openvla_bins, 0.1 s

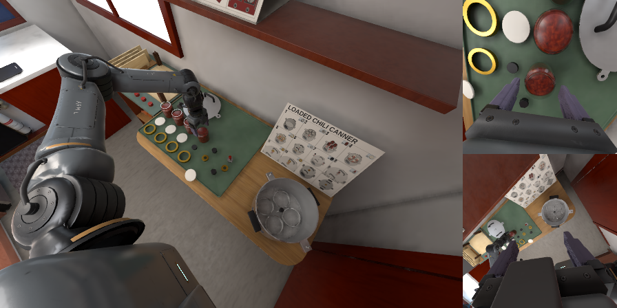R 220 -93 94, 5 28 96, 41 87 -27, 94. L -165 -139 837, 0 46 89, 58 -72 37, 78. Base. Head 47 63. Camera 788, 0 -45 -89

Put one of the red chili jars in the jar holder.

128 128 128 128 128 128 255 128 130 131 128 128 128 212 128 128 128 128 128
